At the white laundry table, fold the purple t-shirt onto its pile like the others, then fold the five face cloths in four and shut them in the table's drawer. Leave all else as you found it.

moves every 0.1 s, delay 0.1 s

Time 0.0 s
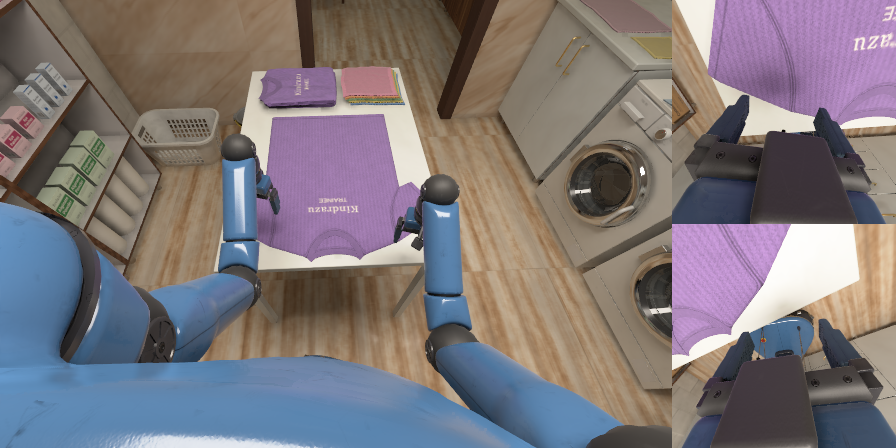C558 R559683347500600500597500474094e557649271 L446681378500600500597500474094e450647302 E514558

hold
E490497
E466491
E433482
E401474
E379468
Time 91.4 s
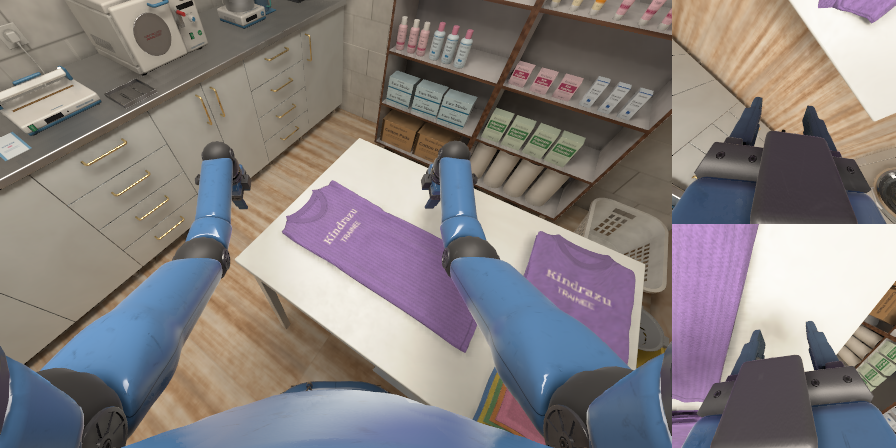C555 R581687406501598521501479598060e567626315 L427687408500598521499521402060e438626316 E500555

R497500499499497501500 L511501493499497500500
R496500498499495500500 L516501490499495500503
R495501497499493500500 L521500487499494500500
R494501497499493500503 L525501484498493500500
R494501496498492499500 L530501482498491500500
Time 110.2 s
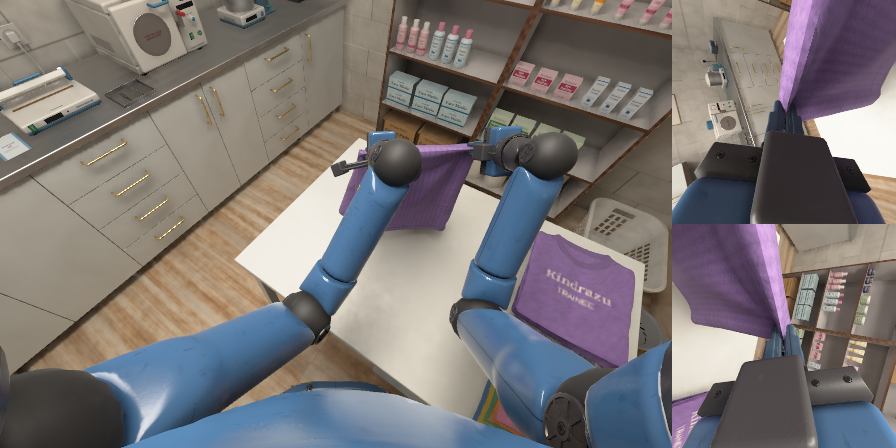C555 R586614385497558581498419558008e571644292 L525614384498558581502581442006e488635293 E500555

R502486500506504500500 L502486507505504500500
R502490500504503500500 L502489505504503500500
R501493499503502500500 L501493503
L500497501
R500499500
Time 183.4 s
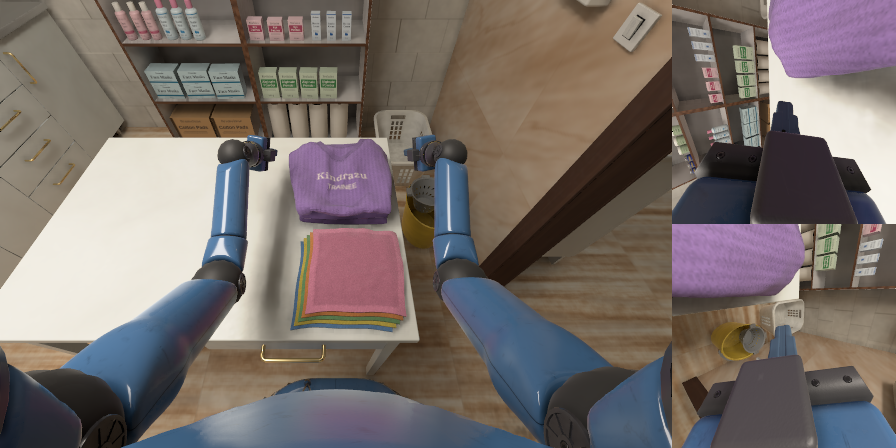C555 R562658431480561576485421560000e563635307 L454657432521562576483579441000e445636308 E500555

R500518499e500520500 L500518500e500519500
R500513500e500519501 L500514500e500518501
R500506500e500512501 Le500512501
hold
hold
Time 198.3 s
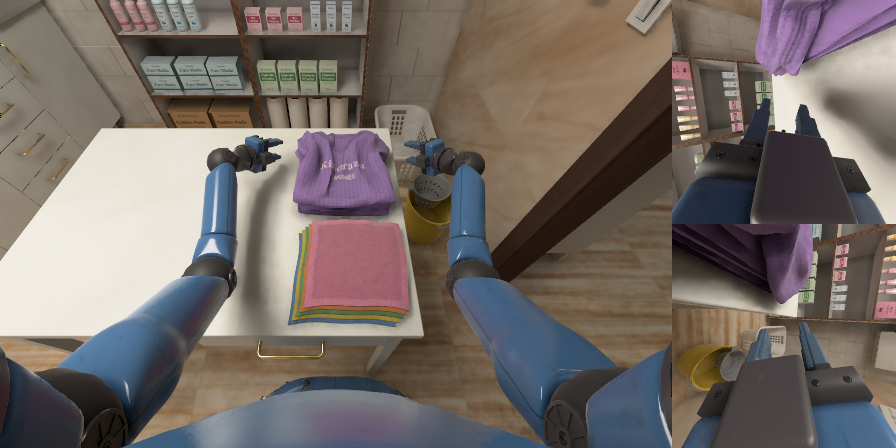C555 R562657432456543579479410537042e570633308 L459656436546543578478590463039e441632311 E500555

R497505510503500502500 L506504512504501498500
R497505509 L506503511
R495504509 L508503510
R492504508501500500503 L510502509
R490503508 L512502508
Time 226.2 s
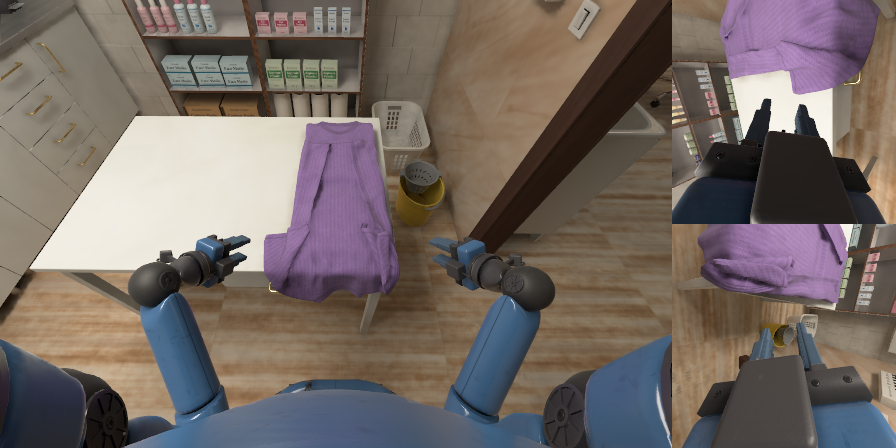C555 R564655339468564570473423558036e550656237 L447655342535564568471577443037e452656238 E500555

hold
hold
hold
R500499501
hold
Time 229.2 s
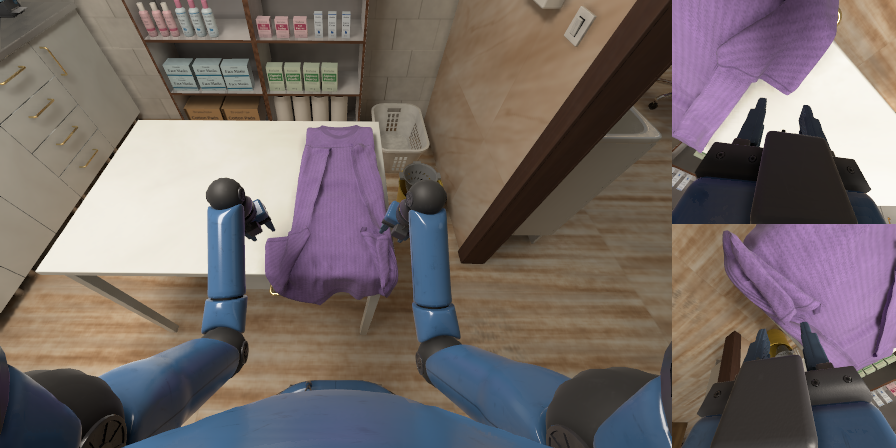C555 R542672361490597522409482538049e553652278 L450678367509598519410517459049e447651282 E500555

R497507503495494496500 L501512501495506503500
R497508502495494496500 L501513501495506504500
R498508502494494496500 L500513502495505504500
R498508502494495496500 L500513502495505503500
R497507502495495497500 L501513501496505503500
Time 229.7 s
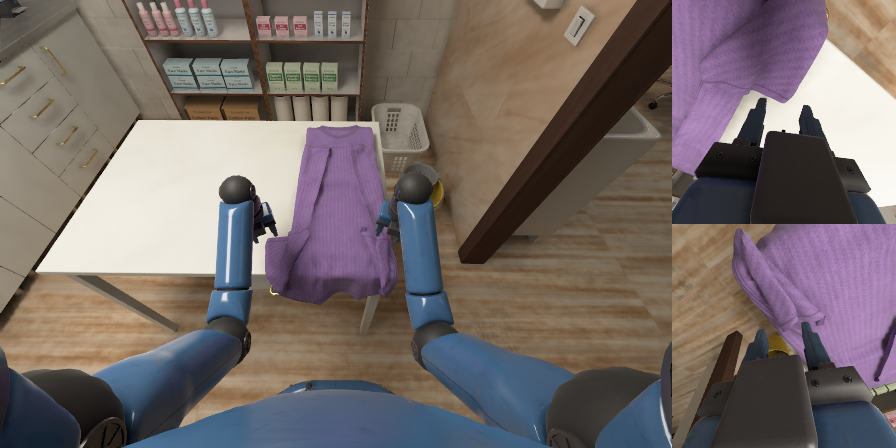C555 R541676362495599512405492530049e551650284 L451685368505599510406508467049e448649286 E500555

R497508502495495497500 L501513501496505503500
R499508502495495497500 L501513500496505502500
R499508501496496498500 L500512500497504502500
R499508501497497498500 L500511501497503502500
R499507501497497499500 L500510501498502501500
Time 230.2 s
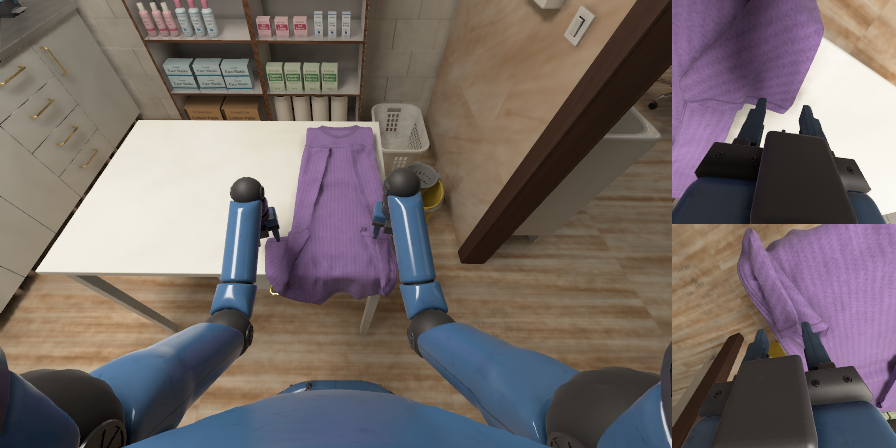C555 R539680363499600502402499522049e550648287 L451692369501600502403501475049e449648289 E500555

R499507500498498499500 L500509500499501500500
R500507500 L500508499499501500500
R500508500 L500507500
R500508500 L500506500
R500508499 L500506500
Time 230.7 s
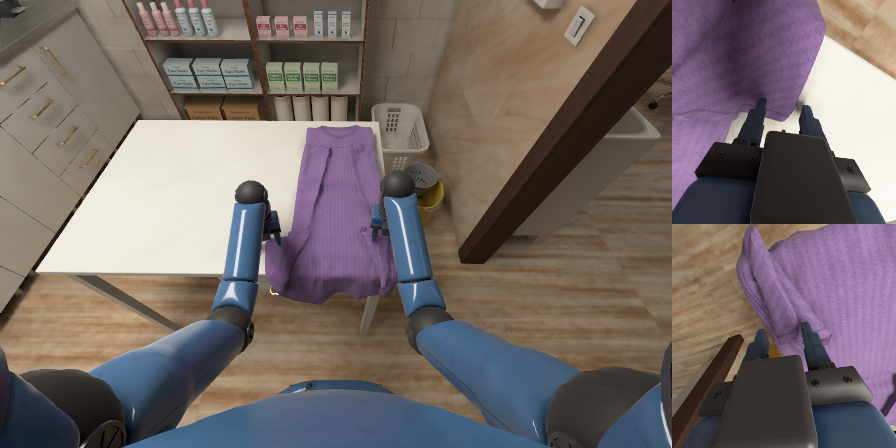C555 R539685364501600500402501520049e550648288 L451697369500600500403500477049e449648290 E500555

R500507499 L500505500
R500505500 L500503500
L500502499
R500501500
R500500500
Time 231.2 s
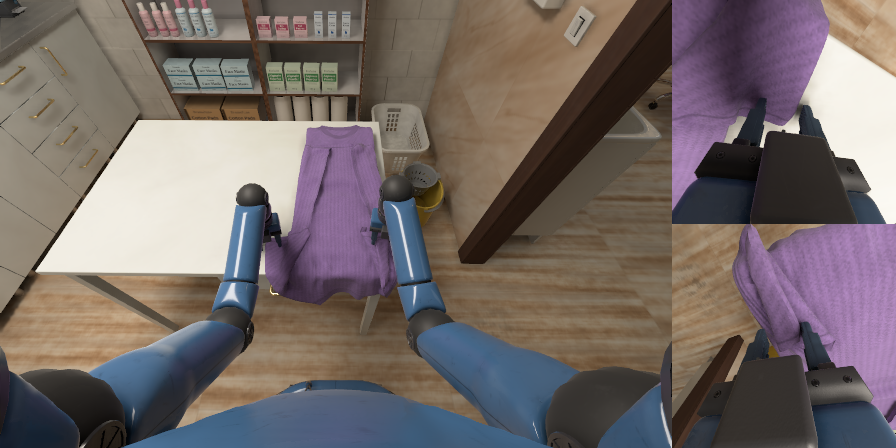C555 R539688364501600500402501520049e550648287 L451699369500600500403500477049e449648289 E500555

hold
hold
R500501500
R500503500500500500491 L500501500500500501493
R500503500
R500502500
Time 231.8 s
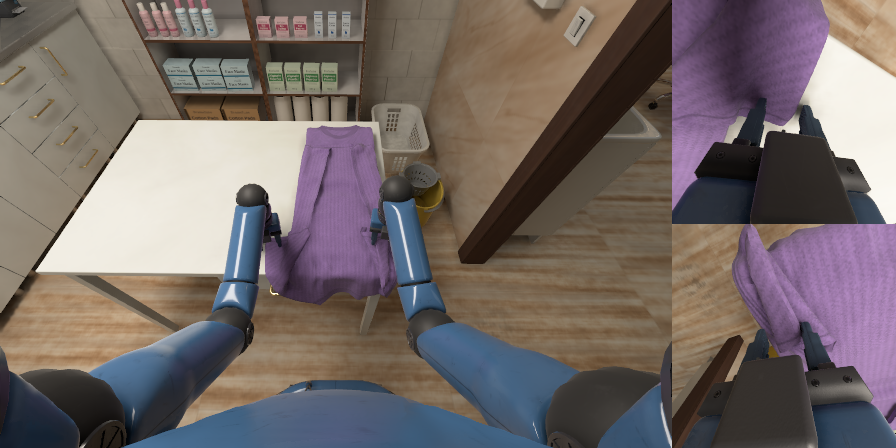C555 R539688364501600500402501520049e550648287 L451699369500600501403500477048e449648289 E500555

hold
hold
R500500500500500500492
hold
L500501499500500500492
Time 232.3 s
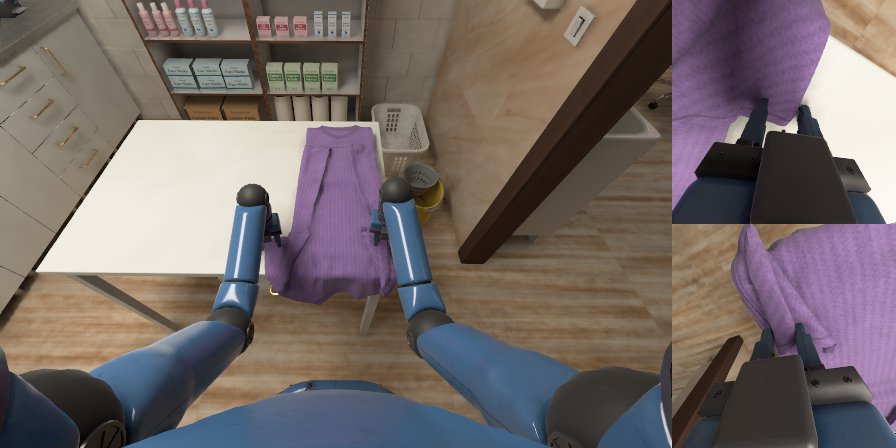C555 R539689364501600500402501520032e550648287 L451699369500600501403500477042e449648289 E500555

hold
hold
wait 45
R499500500500500500492 L500501500499500500490
hold
hold
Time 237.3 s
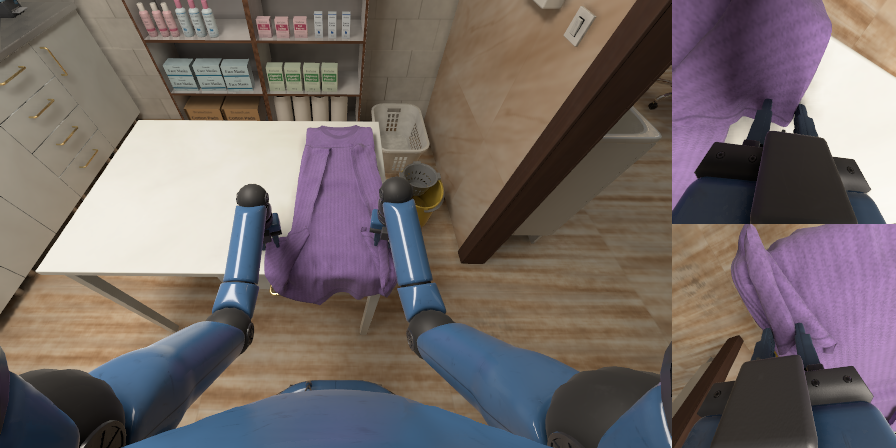C555 R539689364501600500402501520032e550648287 L451699369500600500403500477034e449648290 E500555

hold
hold
hold
R500500500500500500492 L499501499500500501493
hold
hold
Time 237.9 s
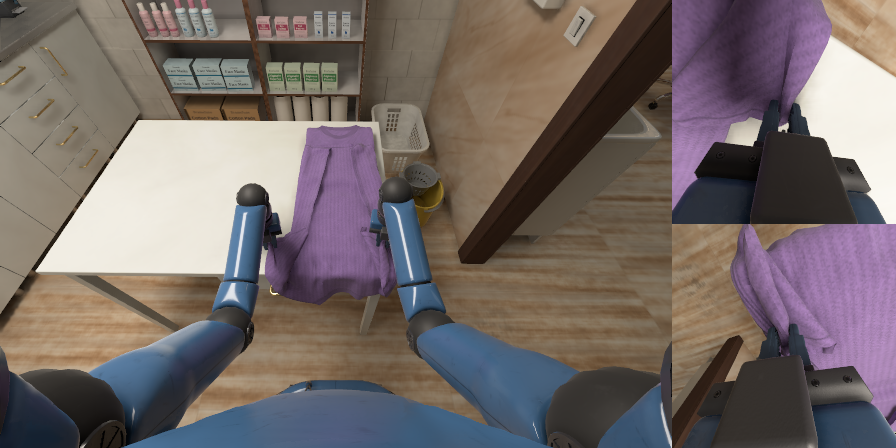C555 R539689364501600500402501520016e550648287 L451699369500600500403500477017e449648289 E500555

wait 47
R500499500500500500493 L500501500500500500492
hold
hold
hold
hold
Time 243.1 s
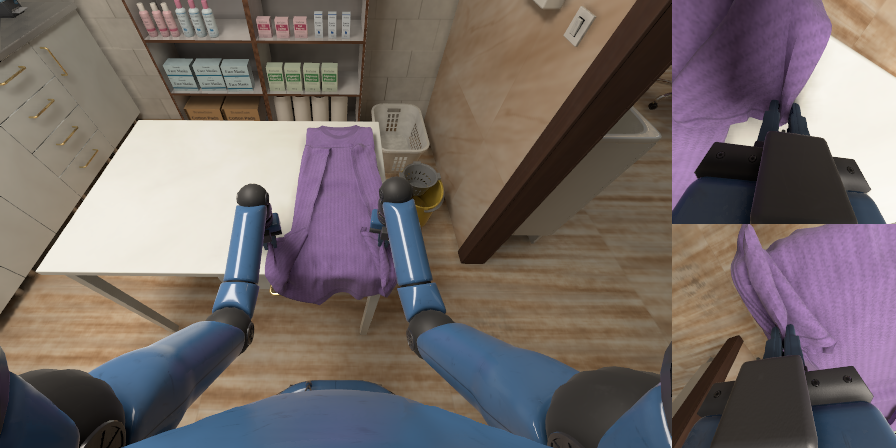C555 R539689364501600500402501520008e550648287 L451699369500600501403500477009e449648289 E500555

hold
R500500500500500500495 L500501499500500500495
hold
hold
L500502500
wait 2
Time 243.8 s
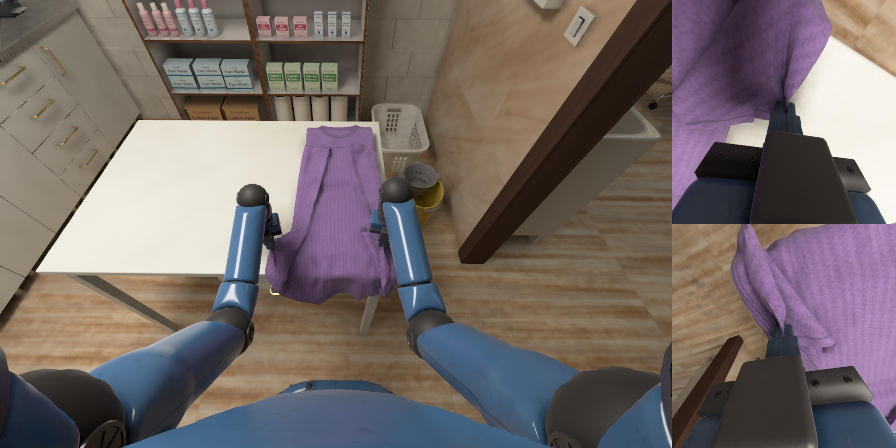C555 R539689364501600500402500520004e550648287 L451699369500600501403500477004e449648289 E500555

hold
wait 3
R499497500501501501500
R497493499502502501500
R495487498503503502500
R493483498504505502500
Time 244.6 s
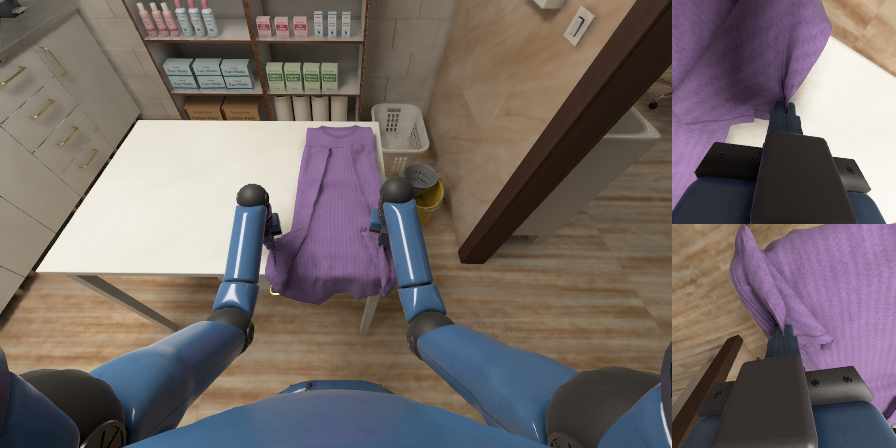C555 R538686363499600503403498522004e550649285 L451699369500600501403500477004e449648289 E500555

R492482497505506503500
R491482496505506503500
R491485497504505503500
R490489497503504502500
R488494497502504502500
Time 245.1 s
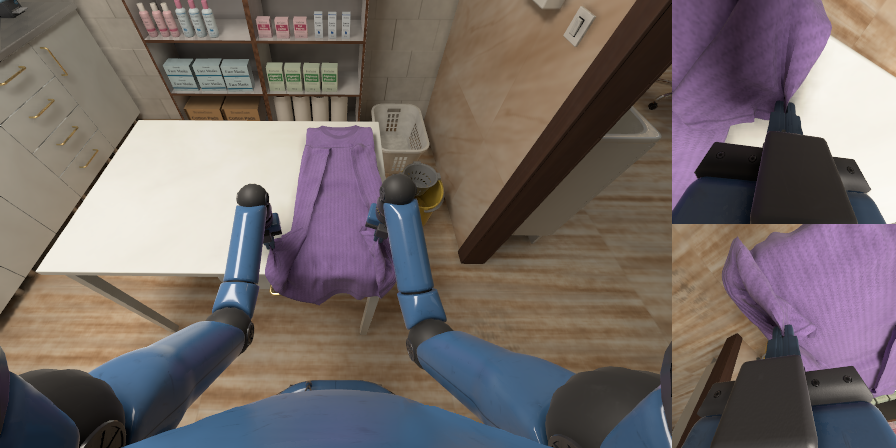C555 R533677362495599512405491531004e549650282 L451699369500600501403500477004e449648289 E500555

R487498497502503501500
R486499497502502501500
R485498497502502502500
R483498497
R481499497501501501500
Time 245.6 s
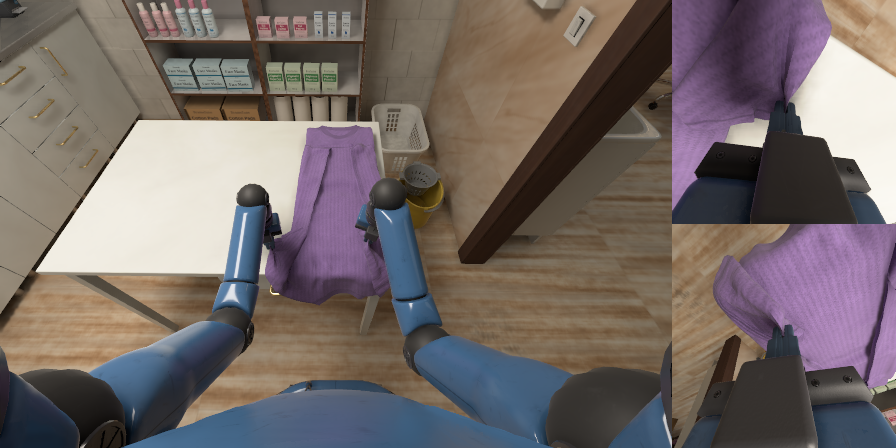C555 R525676360493599516407488535004e547651280 L451699369500600501403500477004e449648289 E500555

R481500497501502501500
R480500497501502501500
R480499497501501501500
R480499497501501501500
R480499497501501501500
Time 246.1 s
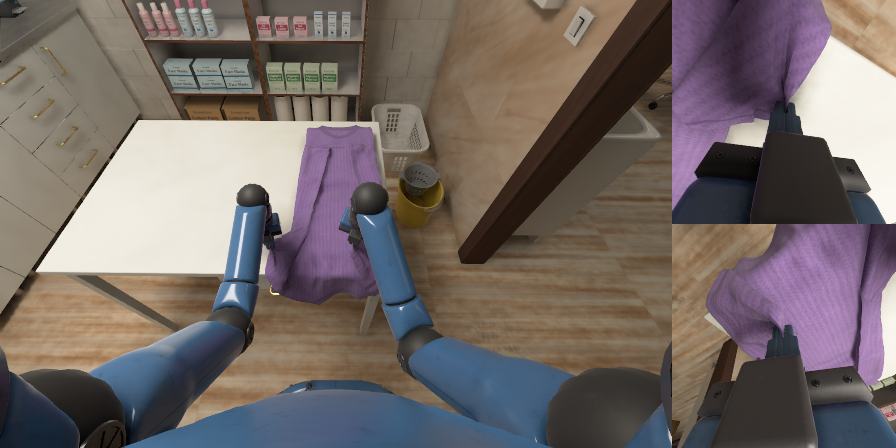C555 R514676358492598518408486537004e544651279 L451699369500600501403500477004e449648289 E500555

R480500498
R481500498
R482500498
R482502498
R481504498499499500500
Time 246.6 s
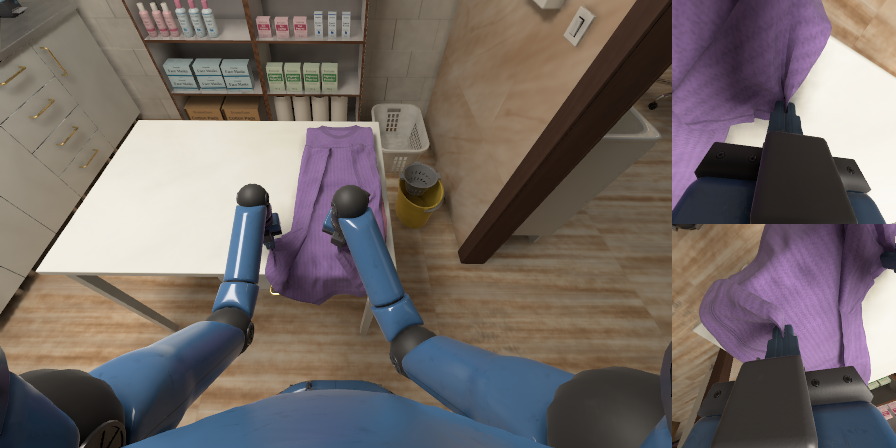C555 R504676357492598518408485537004e540650280 L451699369500600501403500477004e449648289 E500555

R481508499497498499500
R480511499496497498500
R480513499496496497500
R481515498496495497500
R484514499496496498500
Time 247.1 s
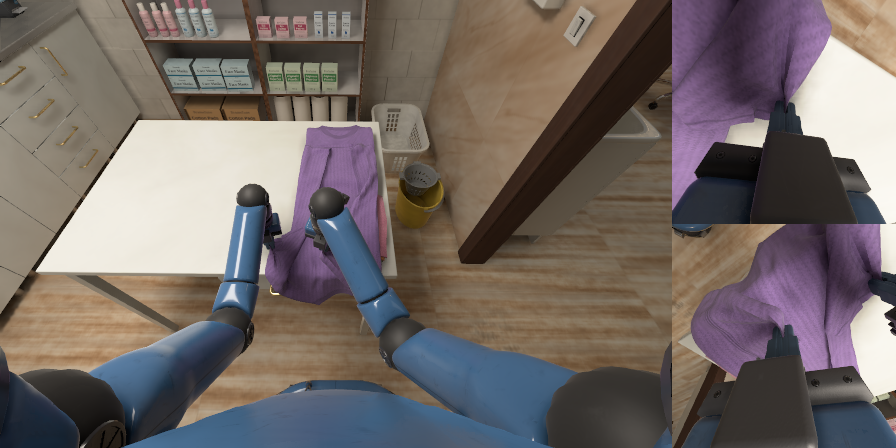C555 R493682356495599511406492532004e534647284 L451699369500600501403500477004e449648289 E500555

R486512499496496498500
R490509500497497499500
R493506500498498499500
hold
R499500500
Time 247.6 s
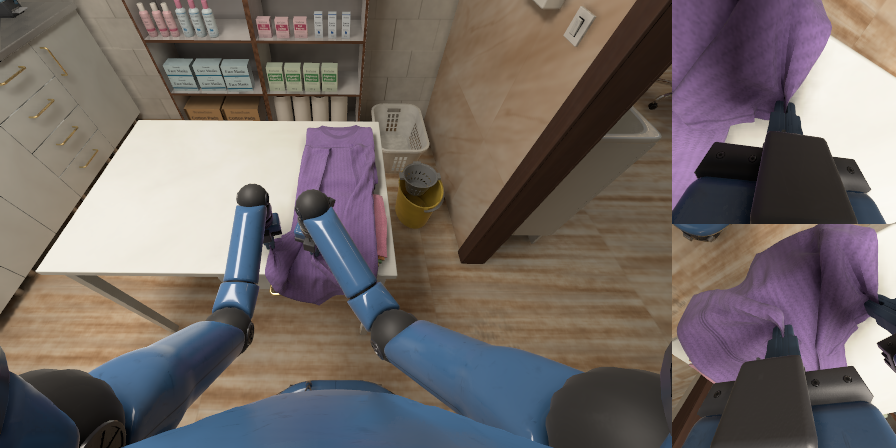C555 R488687356497600506404496528004e531645286 L451699369500600501403500477004e449648289 E500555

hold
hold
hold
hold
hold
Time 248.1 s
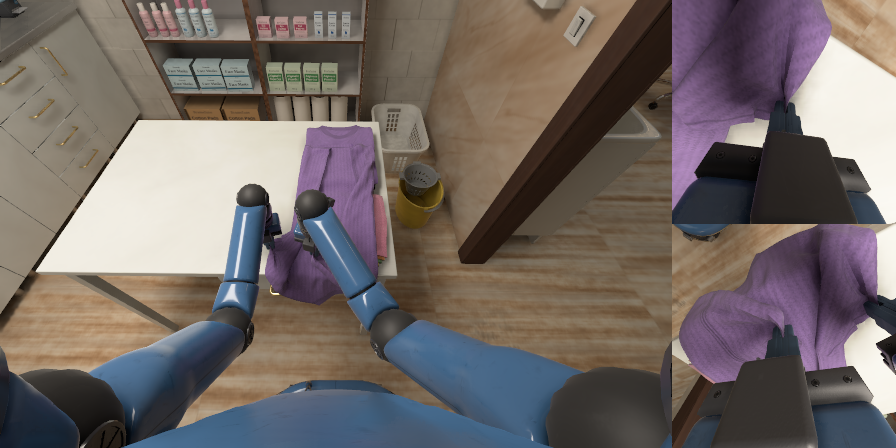C555 R488687356497600506404496528004e531645286 L451699369500600501403500477004e449648289 E500555

R500501500
hold
hold
R500500501
hold
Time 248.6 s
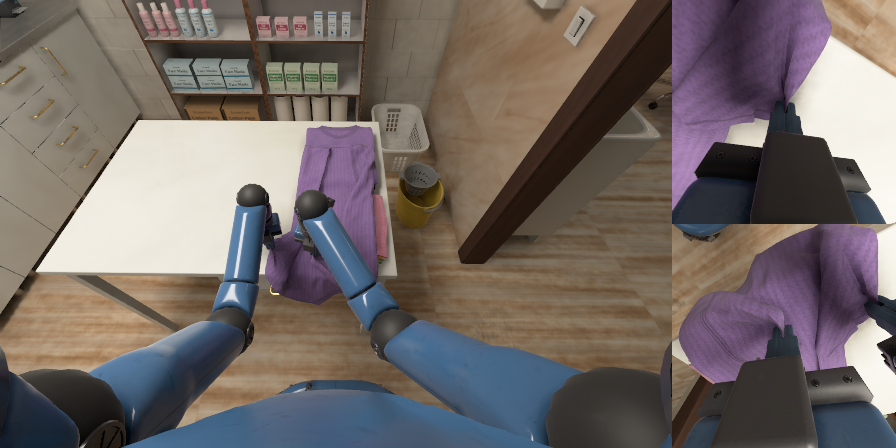C555 R488687356497600506404496528004e531645286 L451699369500600501403500477004e449648289 E500555

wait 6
R502501500
R504502499499499499500
R506503499498499499500
R506504499498499499500
R506504499
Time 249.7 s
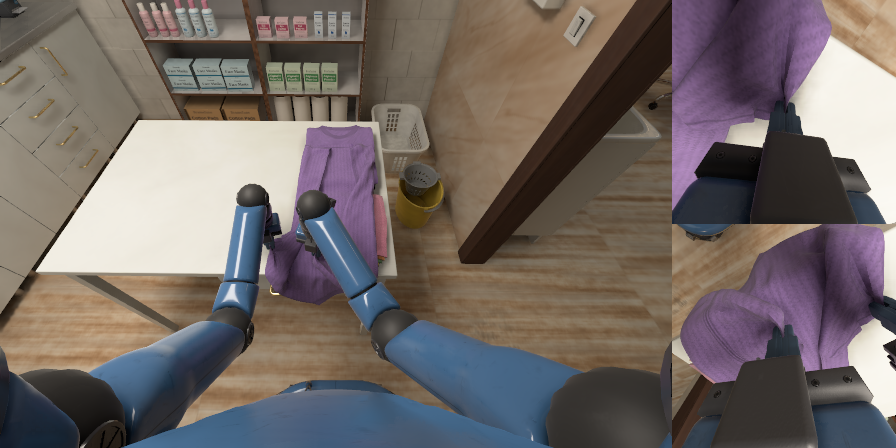C555 R490688356498600505404497527004e532645286 L451699369500600501403500477004e449648289 E500555

R505502500499499499510
R502501500499500499505
R500500500500500500518
R500500500500500500500
hold
